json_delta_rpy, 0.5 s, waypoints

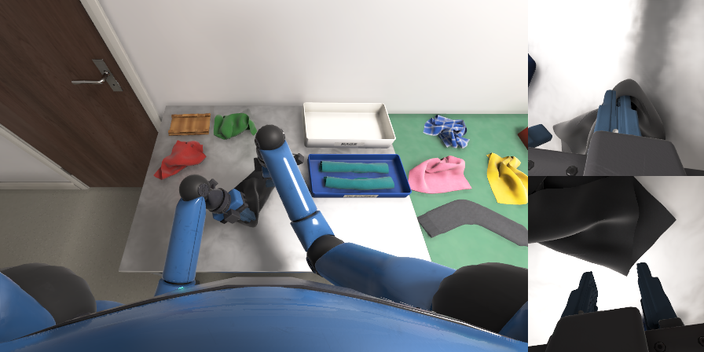R 496 -18 80, 6 -1 -100, 99 11 6, 44. L 356 44 74, -2 -58 -82, -37 76 -53, 3. Base. Head 0 60. Camera 97 0 785, 50 0 -87, 0 -100 0

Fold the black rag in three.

{"right": {"position": {"x": 3.2, "y": 67.8, "z": -35.4}, "rotation": {"roll": 0.4, "pitch": 3.5, "yaw": 1.1}}, "left": {"position": {"x": -0.1, "y": 0.1, "z": 0.0}, "grip": 0.00}}
